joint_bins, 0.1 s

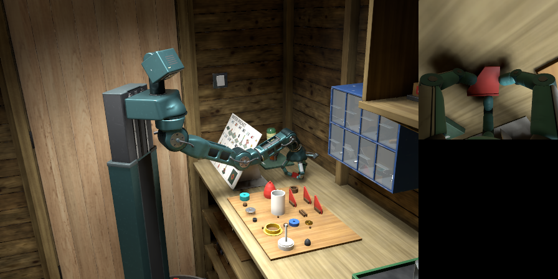R joints -45 56 54 11 -72 164, 512 456 810, 0 0 -100, -49 -87 0, 42, tips 0 -31 136, 25 14 136, -25 14 136. Torso joints 511. Base. Camera 757 -1326 1627, -35 88 -32, 94 35 -5

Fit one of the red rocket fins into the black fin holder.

128 128 129 128 126 129 47 128 128 128 128 128 128 128 128 128 128 128 128 128
